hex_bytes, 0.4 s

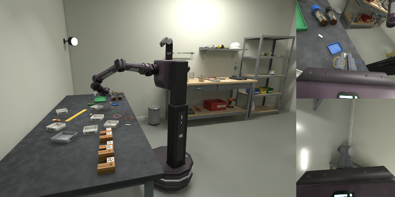R 192 311 2322, -43 73 54, -34 -68 65, 0. L -386 376 1601, 48 56 68, 87 -38 -30, 9. Base. Camera 1359, 0 25 97, 100 0 0

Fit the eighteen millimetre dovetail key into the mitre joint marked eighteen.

800800800800800800FFF800800800800800800FFC57F6A1B04
